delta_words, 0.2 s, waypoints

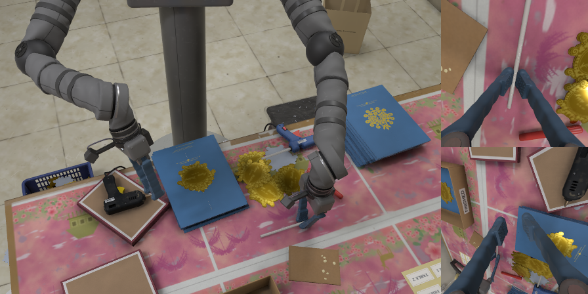R -150 942 612, 30 90 -31, -55 43 72, 26. L 242 1095 615, -6 100 -2, -34 0 94, 5. Camera 1109, 1 78 62, 100 -1 0

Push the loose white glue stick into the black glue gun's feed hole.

R right 0 L left 1 down 3 away 1 tipaway 0 close 2
